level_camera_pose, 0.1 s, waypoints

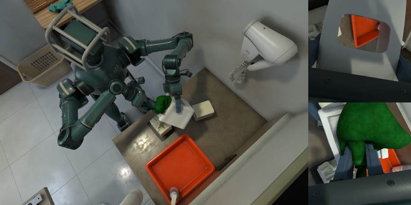R -65 729 274, 78 58 -23, 24 -61 -75, 20. L 19 751 287, 3 79 -61, 25 -59 -76, 105. Base. Camera 1047, -10 92 37, 99 11 0
R484682319578558477524439425020 L505688322503579439525441424105 B500500500

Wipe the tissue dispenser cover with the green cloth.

R482688324578559478525439424012 L504687322503578438524439424090
